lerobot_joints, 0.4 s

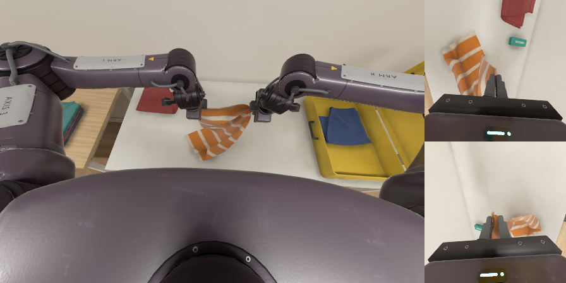R joints 91 49 -100 121 -71 -31 69, 485 -162 354, 47 0 -88, -88 1 -47, 13. L joints 86 33 -95 115 -81 -34 80, 485 81 353, 47 0 -88, 88 0 47, 3. Torso joints 939. Base. Head 3 66. Camera 116 0 846, 40 2 -91, 5 -100 0
{"right_j1.pos": 90.6, "right_j2.pos": 48.8, "right_j3.pos": -100.3, "right_j4.pos": 121.4, "right_j5.pos": -71.5, "right_j6.pos": -31.4, "right_j7.pos": 69.3, "right_grip.pos": 12, "left_j1.pos": 86.0, "left_j2.pos": 32.6, "left_j3.pos": -94.7, "left_j4.pos": 114.8, "left_j5.pos": -80.6, "left_j6.pos": -33.8, "left_j7.pos": 80.3, "left_grip.pos": 2, "t1.pos": 939.0, "forward.pos": 0.0, "left.pos": 0.0, "turn_left.pos": 0.0, "pan.pos": 3.0, "tilt.pos": 65.9}

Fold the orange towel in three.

{"right_j1.pos": 90.7, "right_j2.pos": 48.3, "right_j3.pos": -100.2, "right_j4.pos": 121.3, "right_j5.pos": -71.8, "right_j6.pos": -31.4, "right_j7.pos": 69.8, "right_grip.pos": 7, "left_j1.pos": 86.0, "left_j2.pos": 33.1, "left_j3.pos": -94.7, "left_j4.pos": 115.0, "left_j5.pos": -80.3, "left_j6.pos": -33.9, "left_j7.pos": 80.0, "left_grip.pos": 0, "t1.pos": 939.1, "forward.pos": -8.2, "left.pos": -83.1, "turn_left.pos": -0.1, "pan.pos": 3.0, "tilt.pos": 65.9}
